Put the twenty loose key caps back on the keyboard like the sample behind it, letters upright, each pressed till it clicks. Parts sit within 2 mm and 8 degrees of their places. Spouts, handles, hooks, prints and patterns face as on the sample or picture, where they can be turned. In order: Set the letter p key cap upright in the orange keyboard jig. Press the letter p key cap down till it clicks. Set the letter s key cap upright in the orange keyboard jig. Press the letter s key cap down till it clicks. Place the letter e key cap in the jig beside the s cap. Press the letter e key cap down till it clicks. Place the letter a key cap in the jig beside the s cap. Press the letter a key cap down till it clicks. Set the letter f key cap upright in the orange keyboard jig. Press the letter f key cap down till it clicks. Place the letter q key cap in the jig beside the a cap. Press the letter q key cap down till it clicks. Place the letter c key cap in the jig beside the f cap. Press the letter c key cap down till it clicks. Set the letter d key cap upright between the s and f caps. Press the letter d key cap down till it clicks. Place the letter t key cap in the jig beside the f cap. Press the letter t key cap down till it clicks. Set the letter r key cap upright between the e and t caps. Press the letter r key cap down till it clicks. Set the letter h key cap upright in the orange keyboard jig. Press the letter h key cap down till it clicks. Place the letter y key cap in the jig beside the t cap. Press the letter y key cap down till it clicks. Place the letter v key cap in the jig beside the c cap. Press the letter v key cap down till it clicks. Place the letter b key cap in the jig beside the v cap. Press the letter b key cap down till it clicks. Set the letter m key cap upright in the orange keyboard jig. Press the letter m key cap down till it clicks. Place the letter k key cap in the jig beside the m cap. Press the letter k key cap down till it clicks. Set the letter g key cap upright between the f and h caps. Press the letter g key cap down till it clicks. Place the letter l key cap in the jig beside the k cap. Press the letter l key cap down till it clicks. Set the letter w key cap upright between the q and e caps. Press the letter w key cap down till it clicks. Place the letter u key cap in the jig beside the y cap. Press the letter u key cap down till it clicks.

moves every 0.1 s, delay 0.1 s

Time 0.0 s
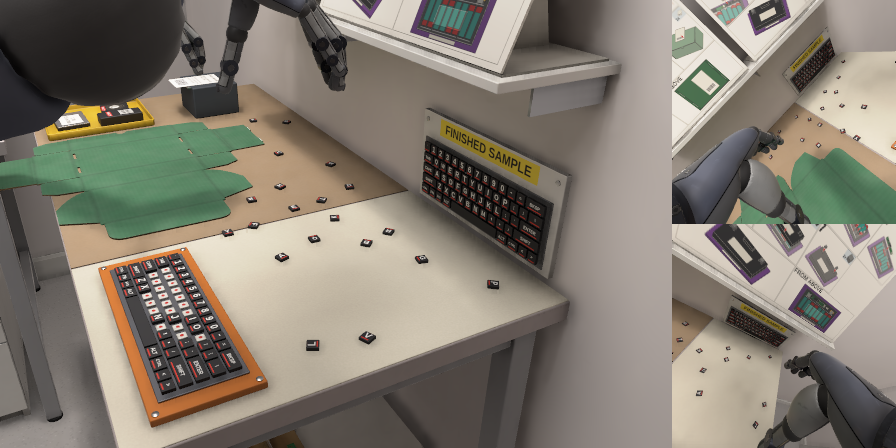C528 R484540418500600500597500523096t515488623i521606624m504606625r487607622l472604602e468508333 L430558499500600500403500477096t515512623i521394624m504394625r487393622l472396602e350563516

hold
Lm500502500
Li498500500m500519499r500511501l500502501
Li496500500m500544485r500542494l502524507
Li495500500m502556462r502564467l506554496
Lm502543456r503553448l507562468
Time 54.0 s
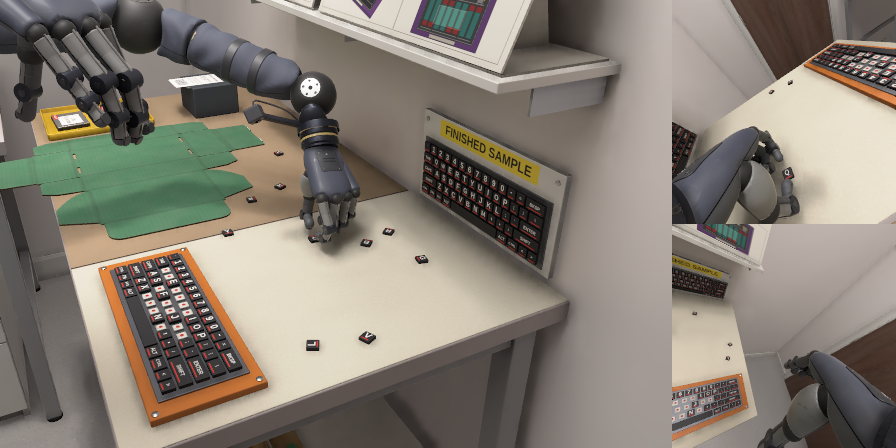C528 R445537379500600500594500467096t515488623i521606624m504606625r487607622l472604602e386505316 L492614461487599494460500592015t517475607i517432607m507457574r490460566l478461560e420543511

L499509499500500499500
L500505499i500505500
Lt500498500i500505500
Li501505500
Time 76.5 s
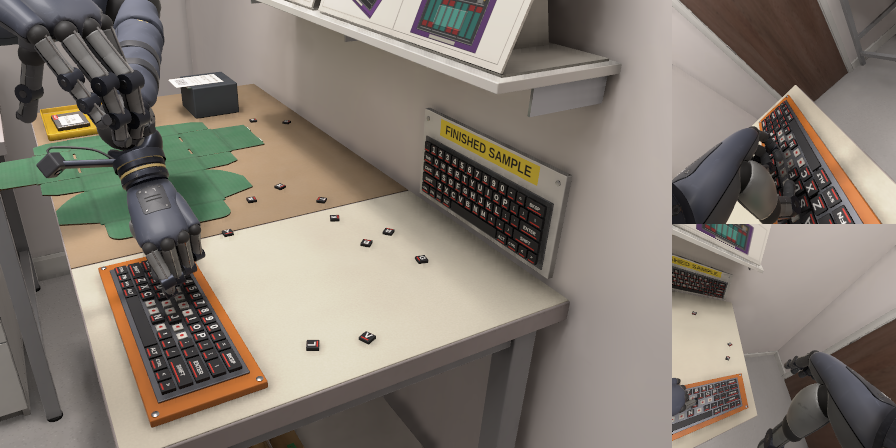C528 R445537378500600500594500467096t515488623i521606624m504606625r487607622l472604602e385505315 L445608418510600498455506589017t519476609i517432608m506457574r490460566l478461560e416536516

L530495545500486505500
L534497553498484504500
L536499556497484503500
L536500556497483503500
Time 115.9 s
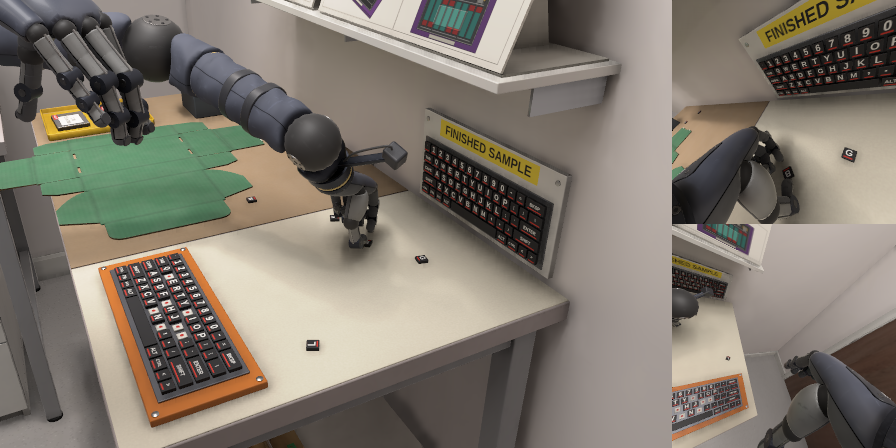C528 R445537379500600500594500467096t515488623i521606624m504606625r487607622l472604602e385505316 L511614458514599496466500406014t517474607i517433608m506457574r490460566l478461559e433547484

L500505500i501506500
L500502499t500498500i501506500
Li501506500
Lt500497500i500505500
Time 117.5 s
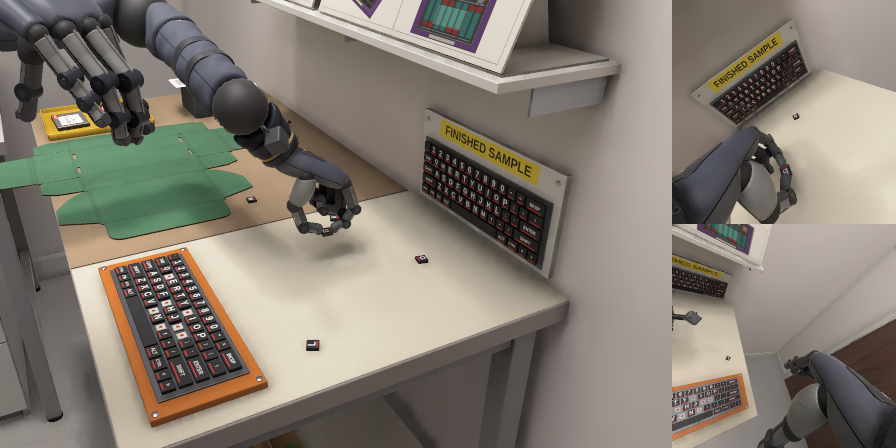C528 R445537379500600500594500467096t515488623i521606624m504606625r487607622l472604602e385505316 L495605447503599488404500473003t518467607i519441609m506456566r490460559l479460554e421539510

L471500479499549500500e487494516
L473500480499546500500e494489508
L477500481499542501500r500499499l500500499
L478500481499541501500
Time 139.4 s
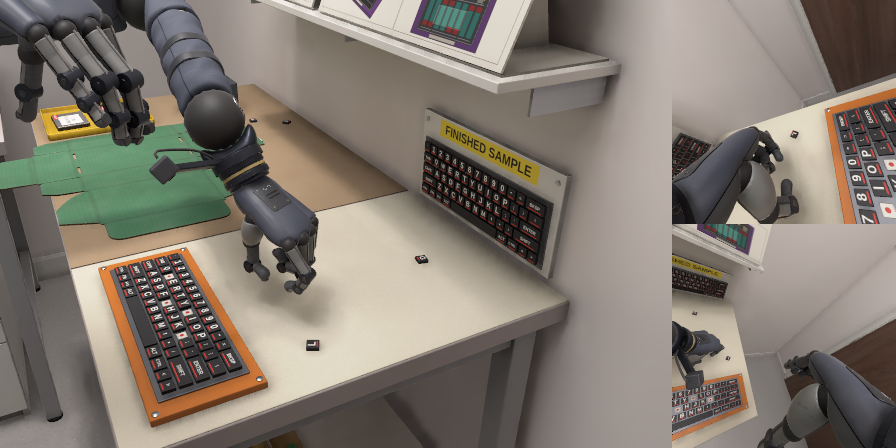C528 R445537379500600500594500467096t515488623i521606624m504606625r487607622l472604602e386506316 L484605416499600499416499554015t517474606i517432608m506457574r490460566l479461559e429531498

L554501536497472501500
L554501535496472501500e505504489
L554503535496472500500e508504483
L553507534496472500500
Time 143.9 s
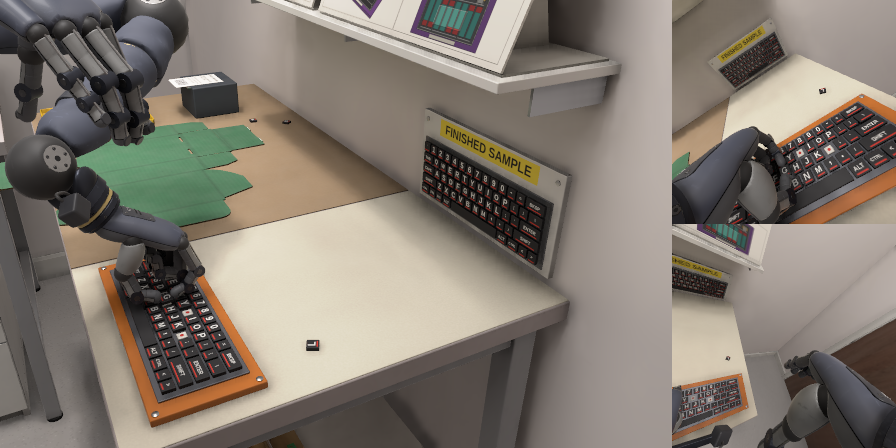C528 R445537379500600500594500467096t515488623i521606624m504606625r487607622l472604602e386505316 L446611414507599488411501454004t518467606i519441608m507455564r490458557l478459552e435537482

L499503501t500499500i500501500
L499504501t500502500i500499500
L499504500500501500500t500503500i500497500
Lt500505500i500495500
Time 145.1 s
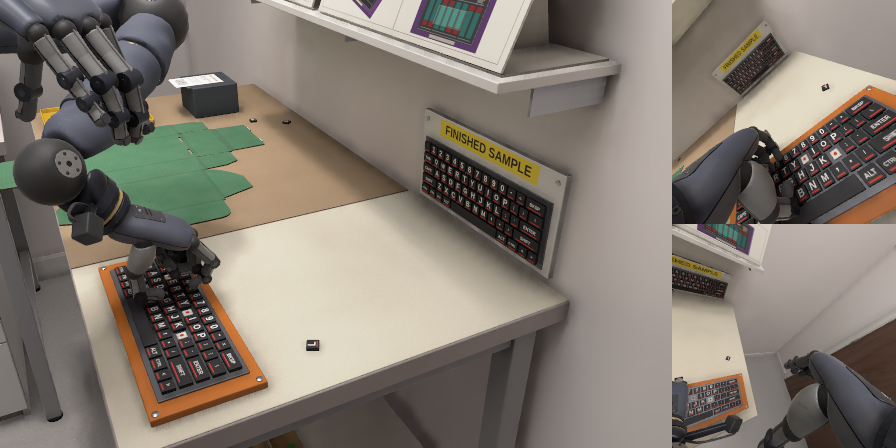C528 R445537379500600500594500467096t515488623i521606624m504606625r487607622l472604602e386505316 L449610416503600505411505455017t517476607i517431608m507456573r491461563l478460556e436536477

L501507502502500500500r500500502e501502496
Re500498500 L500509501r500499502
L500511501e500506498
L500510501e500506499
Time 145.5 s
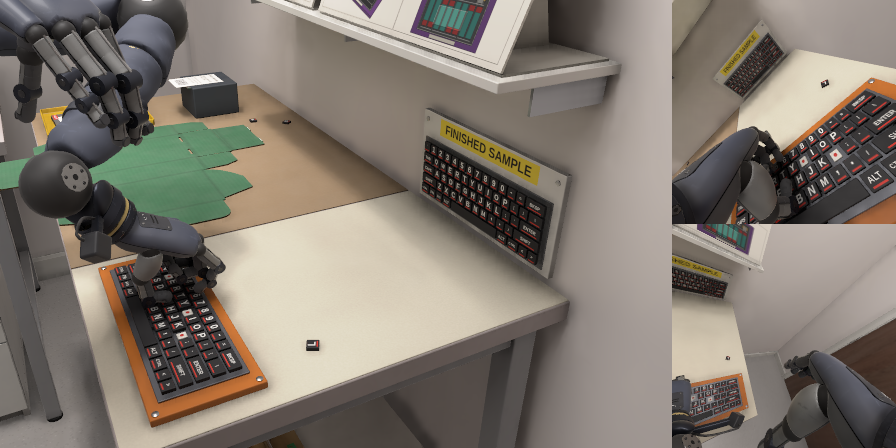C528 R445537379500600500594500467096t515488623i521606624m504606625r487607622l472604602e386506316 L450612417502599511411507456015t517474605i517432608m507457574r490460566l479461559e437535474

Lt501500502e500507501
Lt501501503
hold
L501509502i500501501
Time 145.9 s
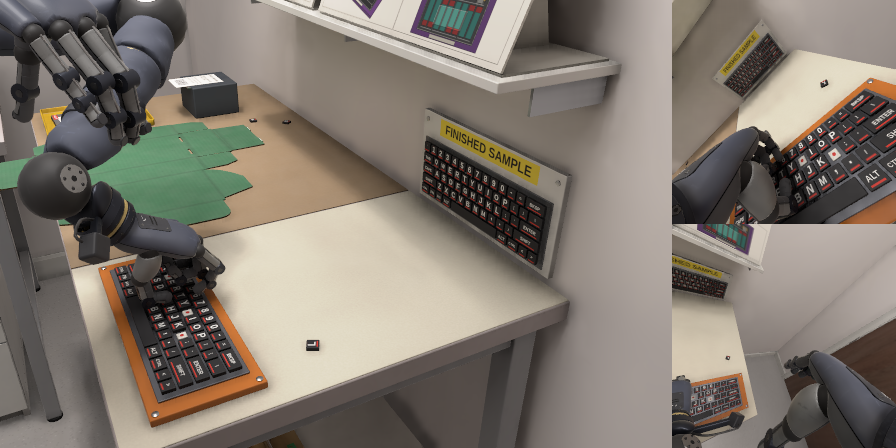C528 R444537379500600500594500467096t515488623i521606624m504606625r487607622l472604602e386506316 L450612417503599510411507456014t516473604i517431607m507457574r490460566l479461559e437536474

L501505502t502502504
L501500502i500501501
L501493501t502502504
L502487500500500500500t501502503
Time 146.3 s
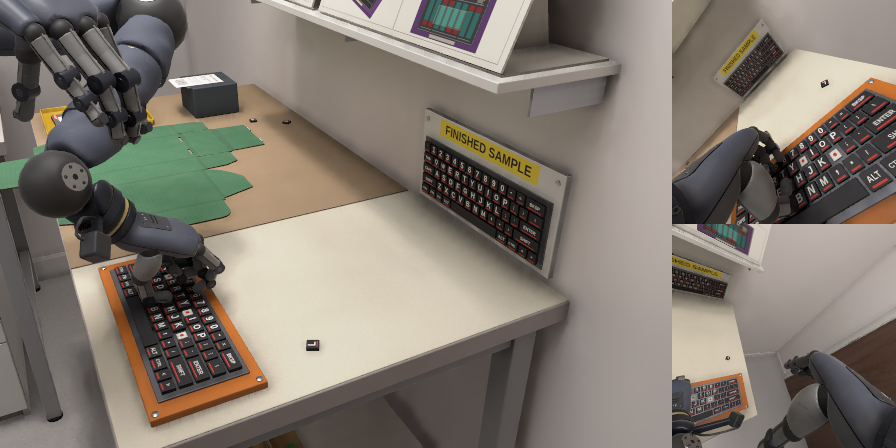C528 R445537379500600500594500467096t515488623i521606624m504606625r487607622l472604602e386506316 L450612417502599510411507456014t517473605i517432608m507457574r490460566l479461559e436535475

L508485496498503503500t500501500
L518488492495506505500t499499498
L533492485493510503500e498492509
L546495480492514499500e499494505
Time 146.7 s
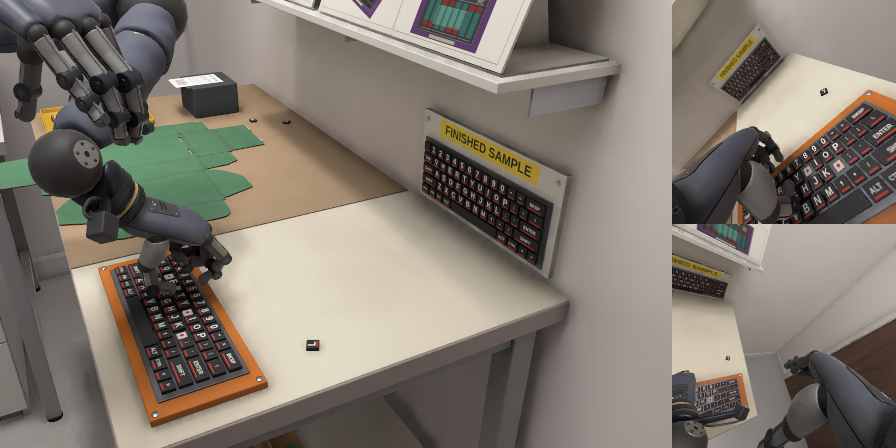C528 R445537379500600500594500467096t515488623i521606624m504606625r487607622l472604602e386506316 L454607415498600507409501459016t518475608i517432608m507457574r490460566l479461559e436532478

Re500500500 L553499476492517498500e499500503
L554504475491518498500e500506500
L553511475491518498500e502512496
L551515477491516498500e502513491
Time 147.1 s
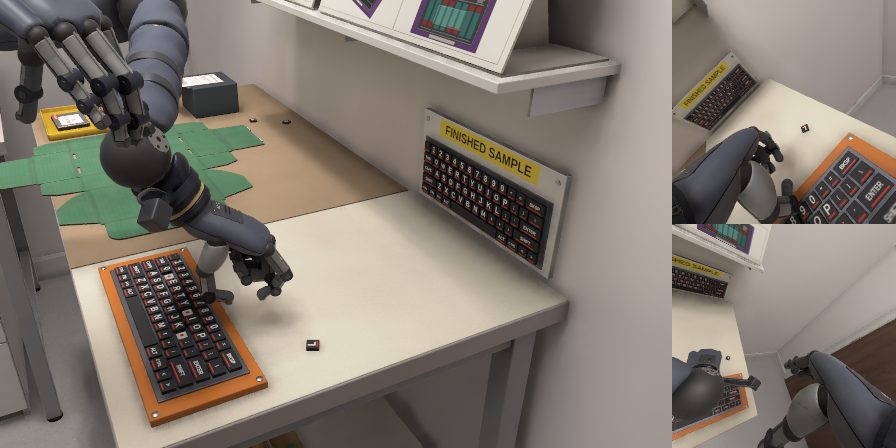C528 R445538379500600500594500467096t515488623i521606624m504606625r487607622l472604602e386506316 L472606407499600498403499478015t517474607i517432608m507457574r490460566l479461559e436532478

L539518483493513498500
L526516488495509498500
L513508493
hold
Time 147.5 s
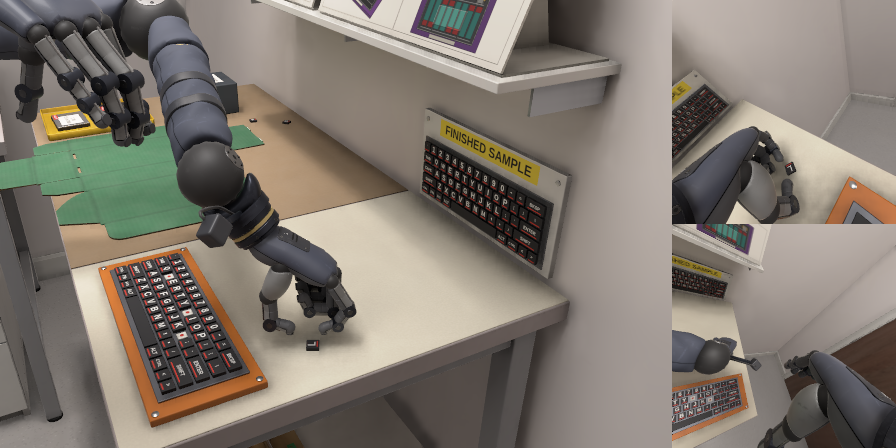C528 R445537379500600500594500467096t515488623i521606624m504606625r487607622l472604602e385506316 L491612398499599488400499499015t517474607i517432608m507457574r490460566l479461559e436538474

L500500500
L499501501500500500500
hold
L500502500t500496500i501505500
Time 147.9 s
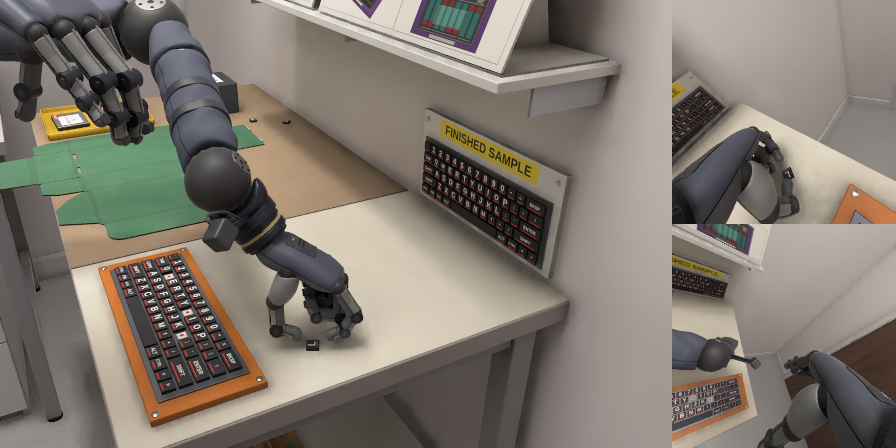C528 R445537379500600500594500467096t515488623i521606624m504606625r487607622l472604602e385506316 L493613397500599486400500501015t517474607i517432608m507457574r490460566l479461559e437538474

L500506500t500495500
L499510500i501505500
L499509500i500505500
L500505500t500498500i500505500
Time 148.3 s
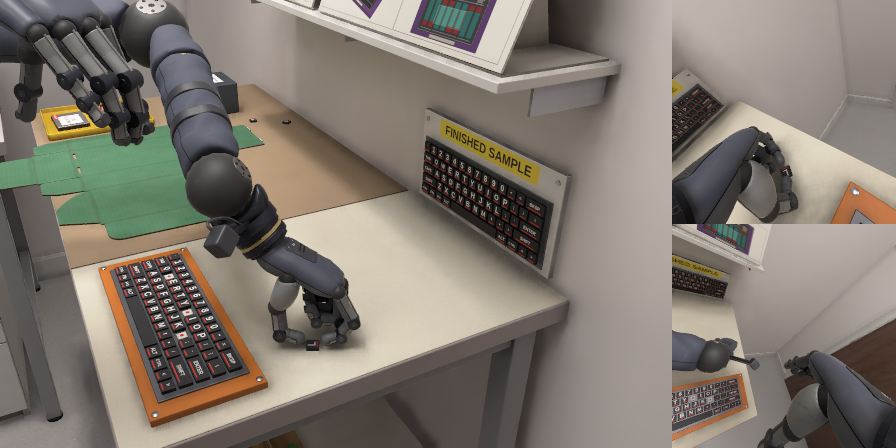C528 R445537379500600500594500467096t515488623i521606624m504606625r487607622l472604602e385506316 L493616397500599486400500501008t517470607i518437608m507457574r490460566l479461559e437540474

Lt500498500i500505500
Lt500497500i501505500
Lt500500499i500501499
Lt501498498i501503498m500500498r500500498l500500498
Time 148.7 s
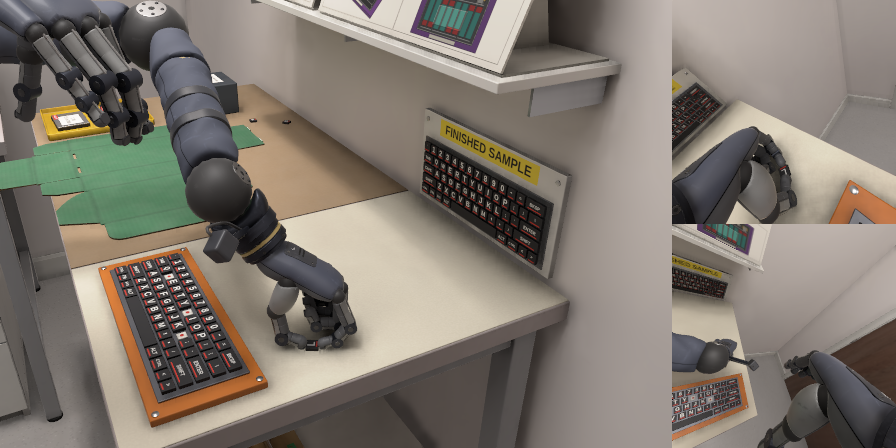C528 R445537379500600500594500467096t515488623i521606624m504606625r487607622l472604602e385506316 L493617397500599486400500501004t517469607i518441608m507457574r490460566l479461559e437540473

L500498500m500500497r500500497
L499491500500501501500t501496499i501504499m500500497l501500497
L496481500500507500500t499497499i500505498m500500497r500500497
L492474500500516500500m500500497r500500497l501499498e498482516
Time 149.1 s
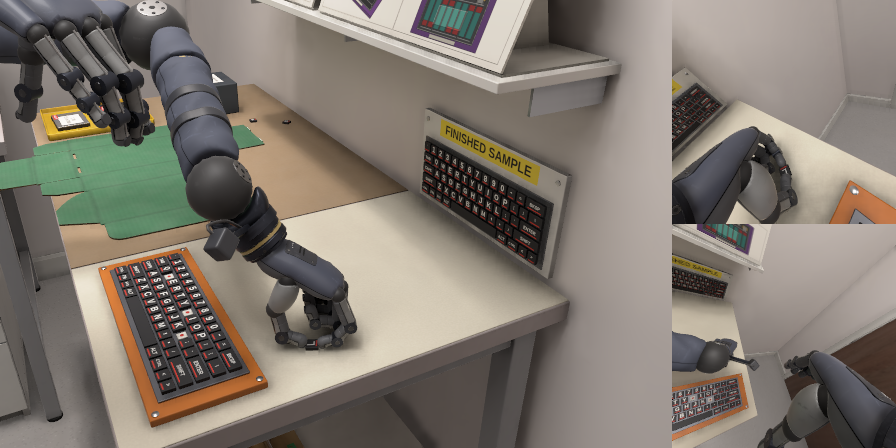C528 R445537379500600500594500467096t515488623i521606624m504606625r487607622l472604602e385506316 L493616397500599486400500501004t518468606i519441608m507457572r490460564l479461558e436540474

L486476500500528500500m500500497l500500498e496483524
Re500499499 L482483500500538500500t500497498m500500497r500500497l500500498e494485525
L481491500499539500500e495488518
L483497500499536501500m500500497r500499498l500499498
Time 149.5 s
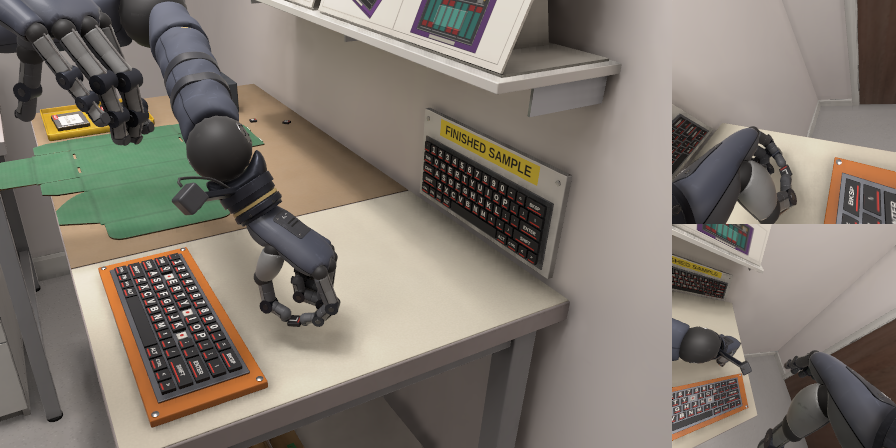C528 R445537379500600500594500467096t515488623i521606624m504606625r487607622l472604602e385506316 L488607397495599487405500531004t518468607i518442608m507457568r490460561l479460555e435533482

L484499499500534500500
L484500499500534500500
L483500499499535500500m500499499r499499499l500499499e497527507
L482500500499537500500e497533504
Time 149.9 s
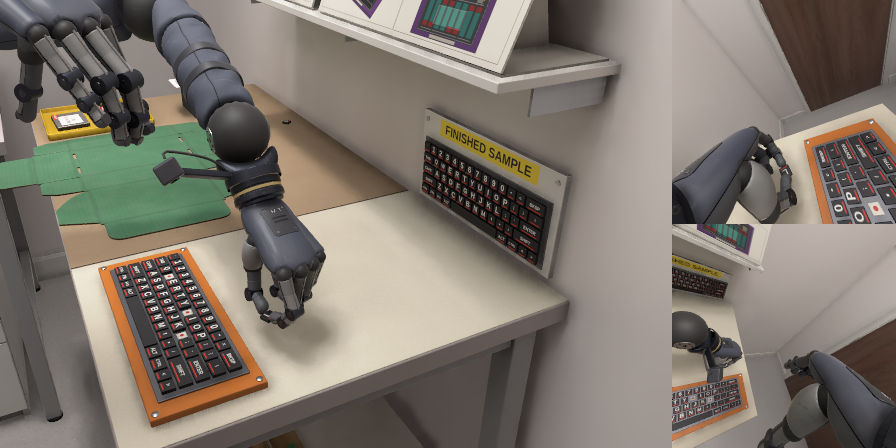C528 R445537379500600500594500467096t515488623i521606624m504606625r487607622l472604602e386506316 L481605397490599491433500575004t518468607i518442608m507457565r491459559l479460553e433534487

L479501500500541500500
L477500499500545500500
L476499498500547500500
L475500498500548500500e506508471
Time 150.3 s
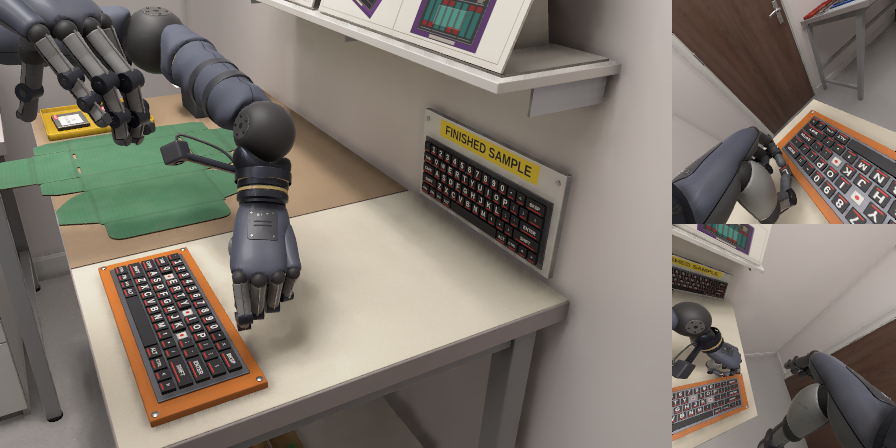C528 R445537379500600500594500467096t515488623i521606624m504606625r487607622l472604602e385506316 L471605397486599499492500600004t518468607i518442608m507456564r490458558l478459552e433545485

L475501499500548500500e507504466
L475504500500547500500e506503465
L476508500500546500500e504504464
L478511500500541500500e503503467
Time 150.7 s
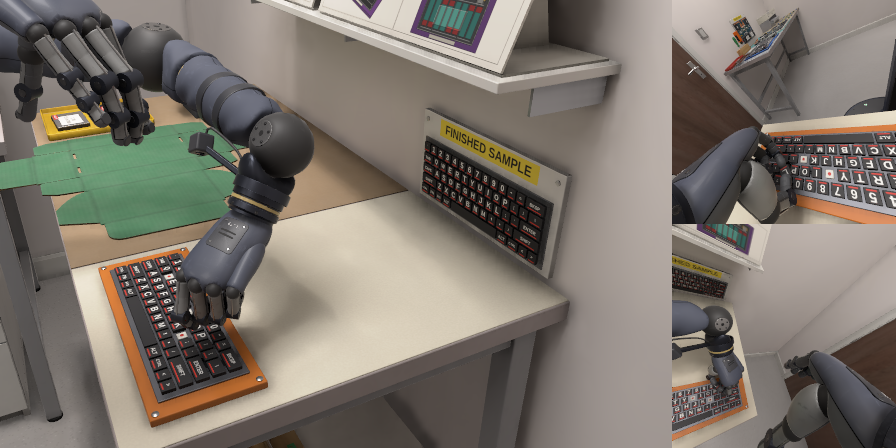C528 R445537379500600500594500467096t515488623i521606624m504606625r487607622l472604602e385506316 L461606397488599508557501582004t518468607i518442608m507456564r490458558l478459552e436548472

L484510500500531500500
L490507500501519500500
L496504500501509500500
L499501500
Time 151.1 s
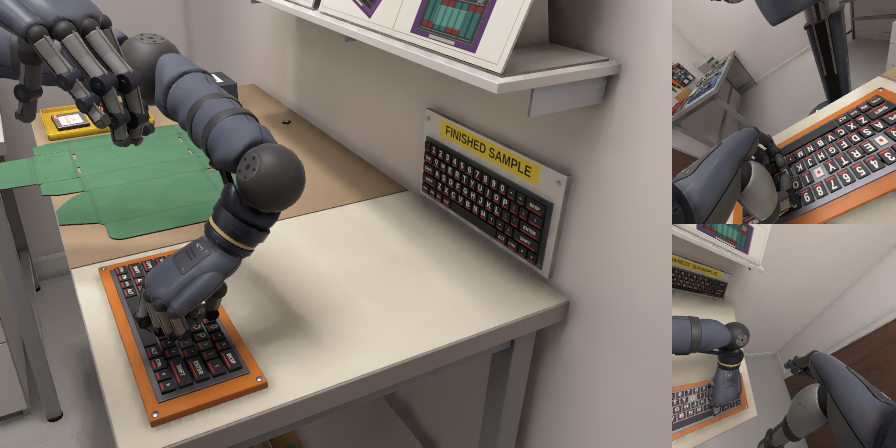C528 R445537378500600500594500467096t515488623i521606624m504606625r487607622l472604602e385506316 L454610397493599512588501547004t518468607i518442608m507456564r490458558l478459552e436549462

hold
hold
L500502501500500499500t500498499i501503499
L500505501t500499500i500501500
L500506501t500501500i500499500
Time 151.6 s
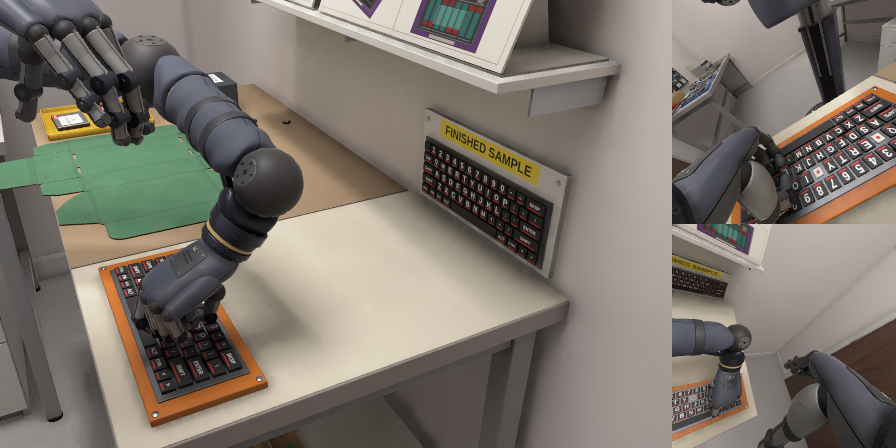C528 R445537379500600500594500467096t515488623i521606624m504606625r487607622l472604602e385506316 L454610397494599512589500545004t518468607i518442608m507456564r490458558l478459552e436549461

L500504500t500503500i499497500
Lt500505501i499495499
Lt500507500i499491500m500500502r500500501l500500501
L500498500t499509501i499491500m500501505r500500502l500500503
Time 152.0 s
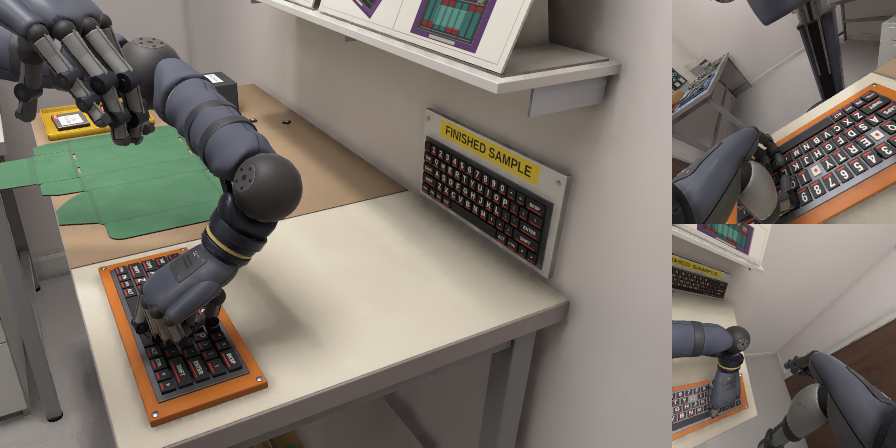C528 R445537379500600500594500467096t515488623i521606624m504606625r487607622l472604602e385506316 L454612397494599512589500545007t518470607i518439608m507456564r490458558l478459552e436550461

L499495500498500500500t499508501i499495500m500501507
L494494498491500498500t499503500m500500506r500503504l500500503
L488495496483500497500t500498499m499500505r500502504l501502504
L487498497483500497500t500496499
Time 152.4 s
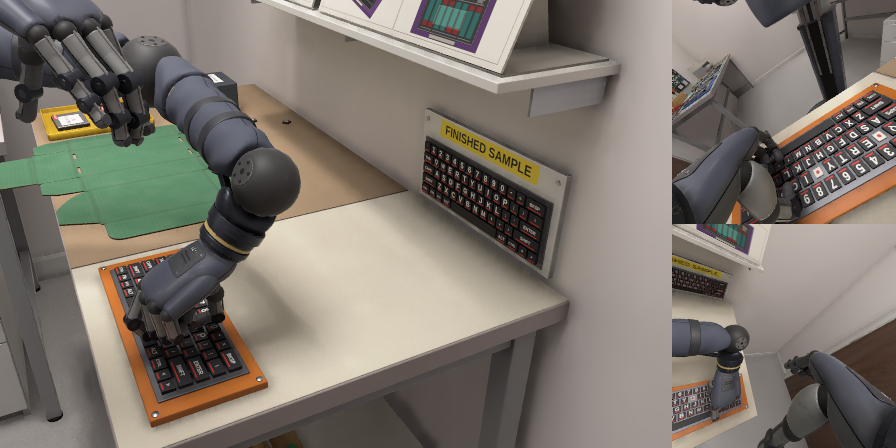C528 R445537378500600500594500467096t515488623i521606624m504606625r487607622l472604602e386506316 L453610397495600507589501545019t517478608i517431608m507457571r490459561l478459555e436550465

L491501498488500498500r500500502l501501503
L496505498494500500500m500500501r500500502
L499509498r500499502l500500501
L500510499
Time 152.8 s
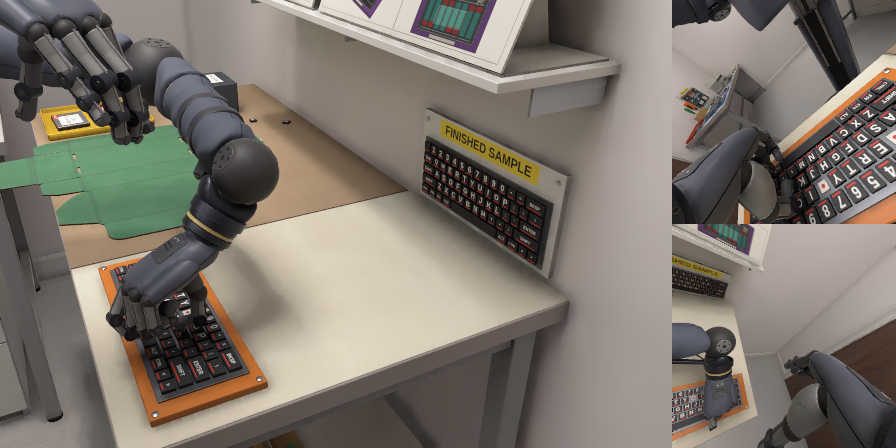C528 R445537379500600500594500467096t515488623i521606624m504606625r487607622l472604602e386506316 L449610395498599490589506544015t517475607i517431608m506457573r490461564l479461559e434553474

L500511500
L500511500
L500510500
Lt500501502
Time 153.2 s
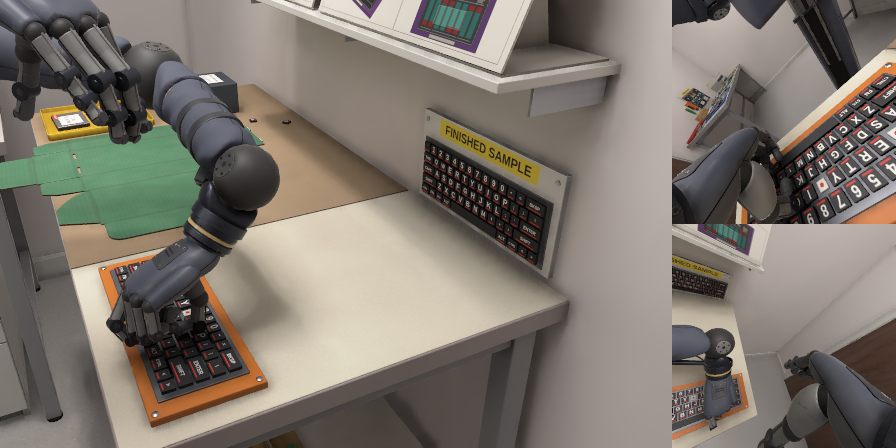C528 R444537379500600500594500467096t515488623i521606624m504606625r487607622l472604602e386506316 L449612395498599488589507544014t517473605i517431607m506457574r490460566l478461559e434554473

Lt500502503
L500509501t500499502i500502500m500500499r500500499
L500505501t500498501i501504499m500500497r500500497l501500497
L500499500e501496500
L499492500t500498501m500500497r500500497
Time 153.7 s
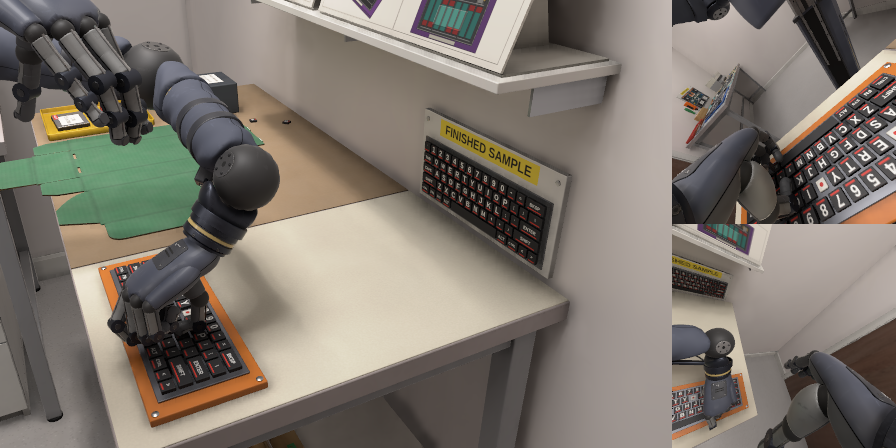C528 R445537379500600500594500467096t515488623i521606624m504606625r487607622l472604602e386506316 L449612395498599489589506544012t517472604i518434607m506457572r490460564l479461558e434554473

L499485501500499500500t500502501i499497501m500500503r500500502l500500502
L499484510502493497500t500503501r500500502l500500502
L499488523504485494500
L501492541504475496500r500500501l500500501
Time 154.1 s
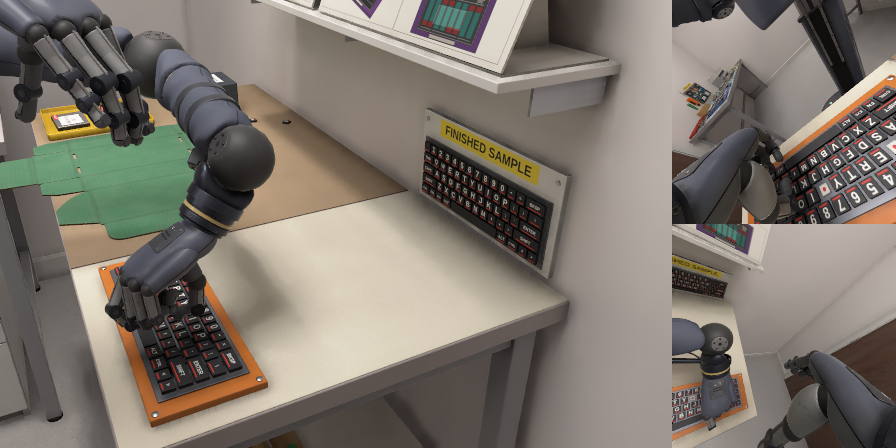C528 R445537378500600500594500467096t515488623i521606624m504606625r487607622l472604602e385506316 L449607397502600491586503550014t517474606i517432607m506457574r490460565l479461558e434551477

L502495555502466500500e475488570
L501498564501461502500e464487576
L501499566501459502500e455487573
L501499566501458502500e449488565
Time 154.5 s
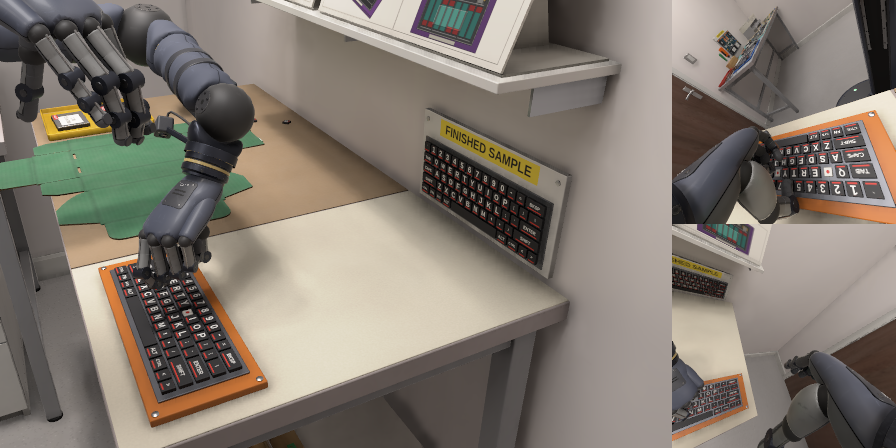C528 R445537379500600500594500467096t515488623i521606624m504606625r487607622l472604602e386506316 L450605421506600497551500586015t517474606i517432607m506457574r490460566l478461559e424546504

L501500567500458502500e444484558
L501501567500458503500
L502500567500458503500
L502500568500458503500
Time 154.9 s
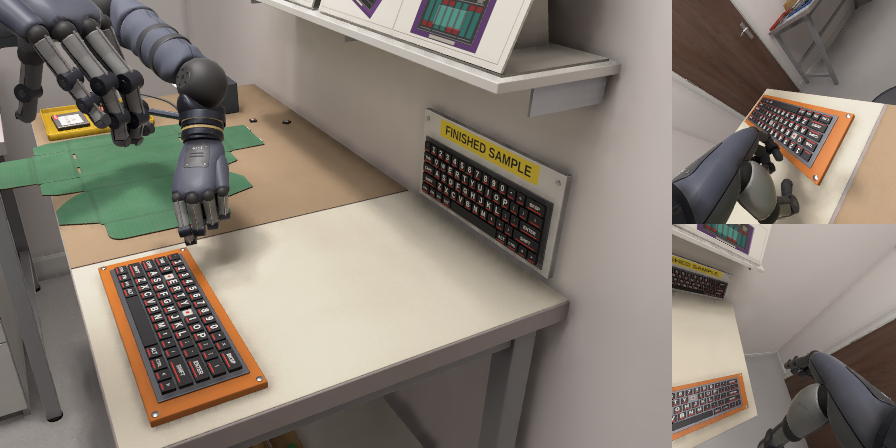C528 R445537379500600500594500467096t515488623i521606624m504606625r487607622l472604602e385506316 L450605449503600500491501600015t517474606i517432607m506457574r490460566l478461559e401540529

L501500568500458502500
L501500568499458502500
L501500567499458502500
L501501567499458502500
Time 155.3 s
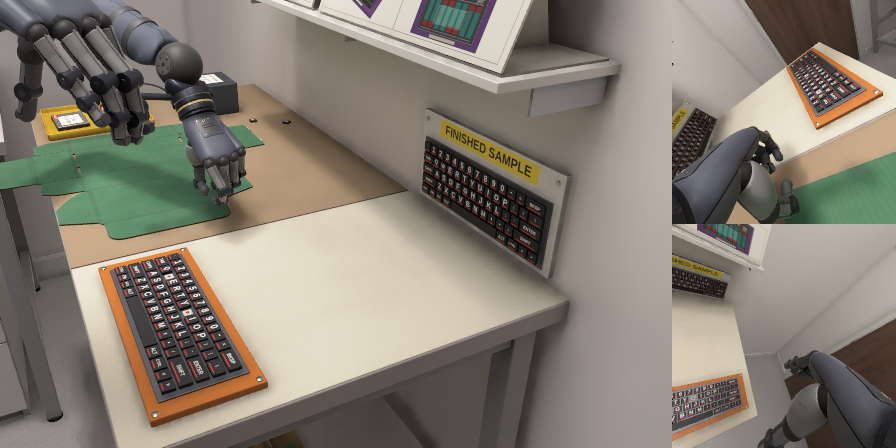C528 R445537379500600500594500467096t515488623i521606624m504606625r487607622l472604602e385506316 L450605479500600499435501576015t517474606i517432607m506457574r490460566l478461559e377533540

L501500567499458501500e462487505
L501500568498458501500e466491503
L500500567498458501500e474494501
L500500567498458500500e479497500
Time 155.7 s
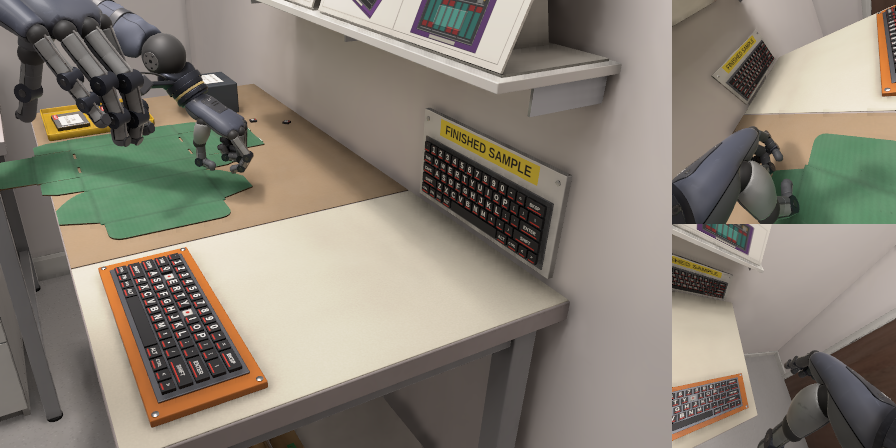C528 R445537379500600500594500467096t515488623i521606624m504606625r487607622l472604602e385506316 L450605504499600497405500532015t517474606i517432607m506457574r490460566l478461559e360527543

L500500567498458500500e484500500
L501500567498458500500e488505501
L501500567499458500500
L500500567499457499500
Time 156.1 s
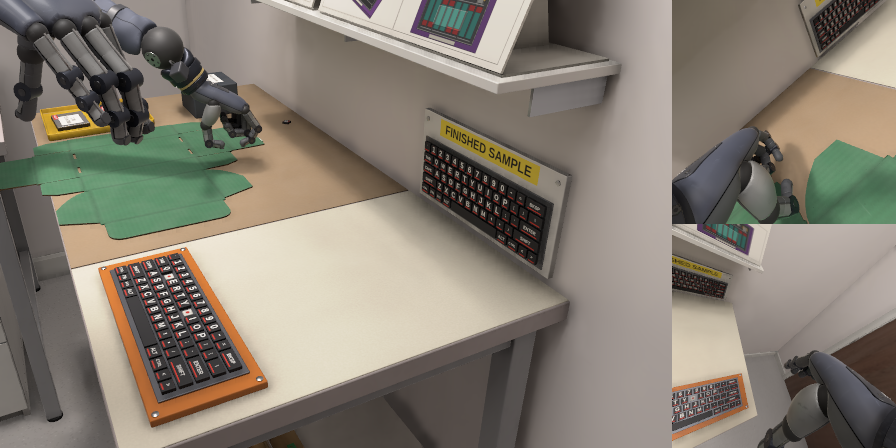C528 R445537379500600500594500467096t515488623i521606624m504606625r487607622l472604602e386506316 L450605532502600493404500471015t517474606i517432607m506457574r490460566l478461559e352527543

L500501566499457499500
L501500566499458499500
L501501566499458499500e521509500
L501502565499457499500e528511499
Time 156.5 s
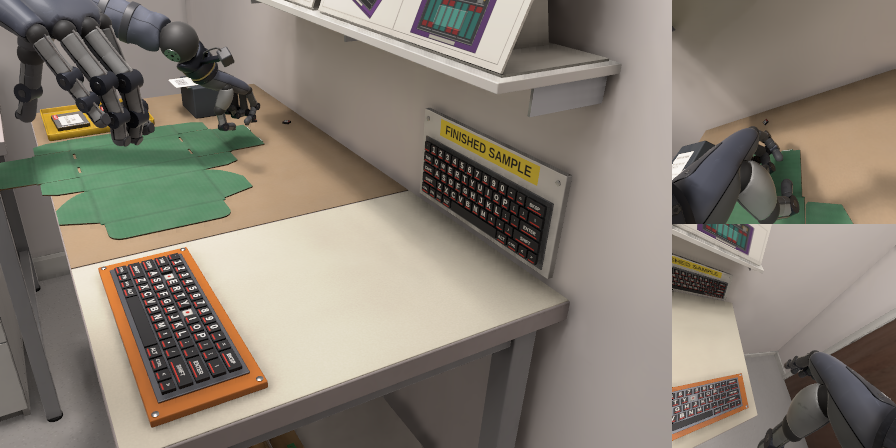C528 R445537379500600500594500467096t515488623i521606624m504606625r487607622l472604602e386505316 L450605564509599494445500417015t517474606i517432607m506457574r490460566l478461559e355529543

L501504564500458498500
L501510560500460498500
L501517555500463499500
L502518543500470499500
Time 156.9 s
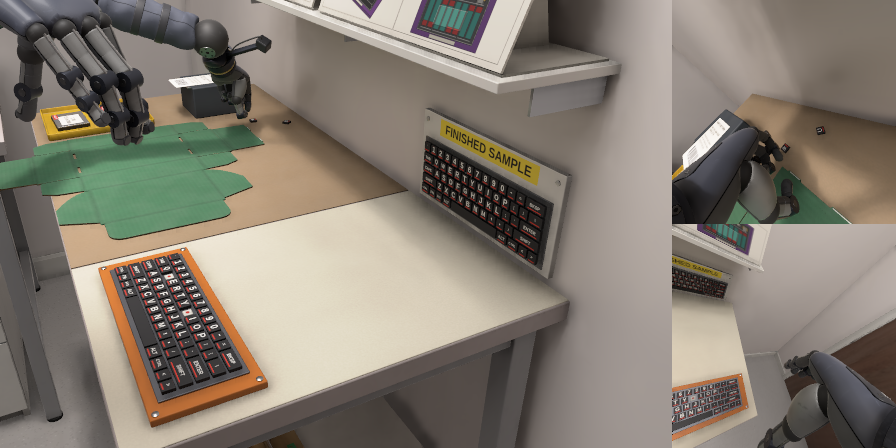C528 R445537379500600500594500467096t515488623i521606624m504606625r487607622l472604602e385506316 L450608591514599500501499400015t517474606i517432607m506457574r490460566l478461559e368533542

L502515531501479500500
L502509516501488500500
hold
L500500500
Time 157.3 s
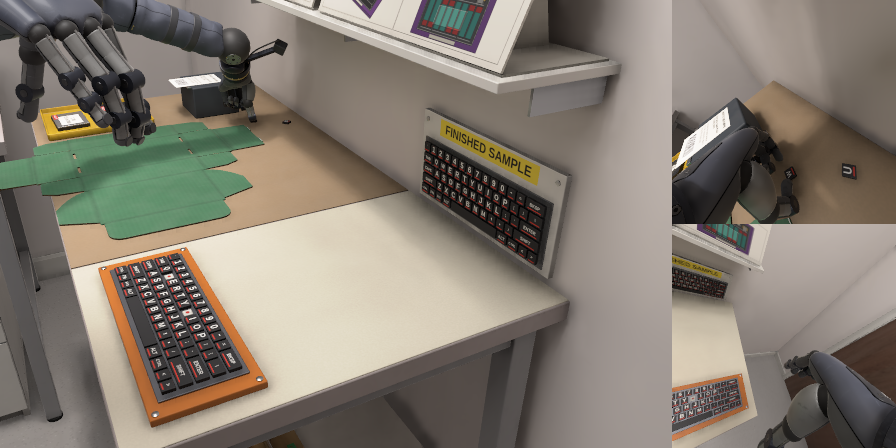C528 R445537379500600500594500467096t515488623i521606624m504606625r487607622l472604602e385506316 L450614603514599504528500404015t517474606i517432607m506457574r490460566l478461559e385537537

hold
Lt500498500i500502500
L503504498500497500500t500495500i500505500
L504508498500493501500
